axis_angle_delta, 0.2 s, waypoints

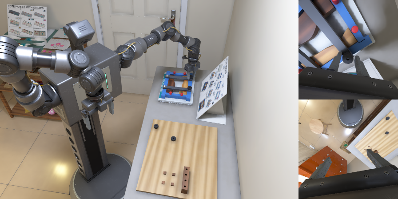R 364 -130 495, 0 0 -100, 0 100 0, 110. L 155 819 82, 0 0 -100, 26 96 0, 40. Base. Camera 1041 -512 1282, -52 52 -67, 71 70 -1

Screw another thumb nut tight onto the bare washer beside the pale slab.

right position: 0.0 0.0 0.0
left position: 0.0 0.0 0.0; rotation: 0.00 0.00 1.00 29.7
